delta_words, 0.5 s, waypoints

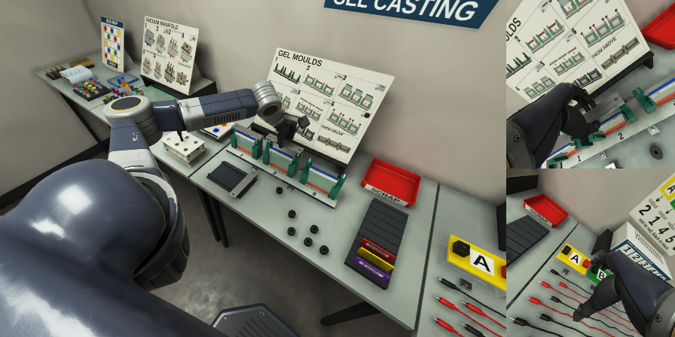R 539 413 39, 0 100 0, 60 0 80, 96, tips 15 -12 123, 21 106 124, 4 106 125, -13 107 122, -28 104 102. L 109 472 538, -1 100 -1, -61 -1 -79, 24, tips 15 -27 124, 24 -66 125, 6 -65 125, -10 -43 56, -22 -42 51. Base. Head 37 49. Camera 617, 0 75 66, 100 0 0

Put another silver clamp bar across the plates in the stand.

L left 1 down 10 away 2 close 14t502477493i498510497m500512495r500500501l501500500 B500500500
